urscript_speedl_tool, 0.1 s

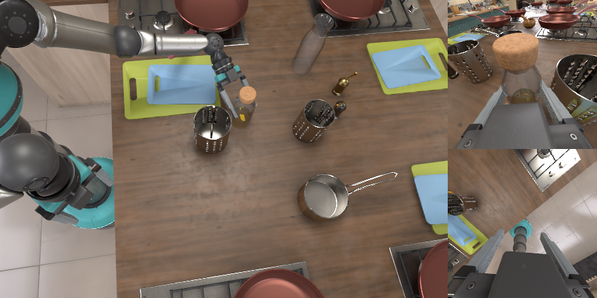R -211 596 115, 0 100 0, -59 0 -80, 80. L 132 913 488, 49 48 -73, -83 0 -55, 68. Camera 1014, 7 93 35, 100 -7 0

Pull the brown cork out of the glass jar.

speedl(in_tool([0.003, -0.002, 0.002, 0.00, 0.04, -0.04]), a=5) # right
rq_move(0) # right
speedl(in_tool([0.131, 0.003, -0.071, 0.00, 0.05, 0.00]), a=5) # left
rq_move(71) # left
